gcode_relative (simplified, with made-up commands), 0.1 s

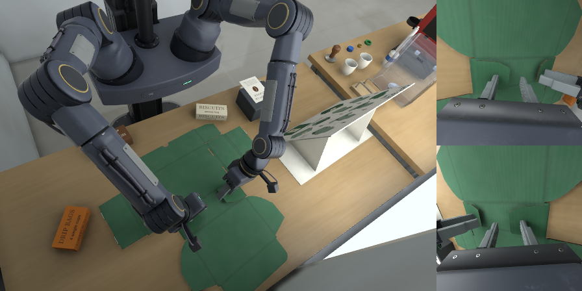R 596 -126 35, -5 45 -89, 10 -88 -46, 45. L 585 -15 35, 4 -46 -89, 10 -88 46, 44. Base. Camera 766 -285 817, -37 37 -85, 51 85 15

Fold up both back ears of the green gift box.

T1 G91 G1 X0.6 Y-4.0 Z17.0 A-1.7 B-0.2 C0.0 S44.5
T2 G91 G1 X-0.2 Y3.9 Z17.0 A1.7 B0.0 C0.0 S43.6
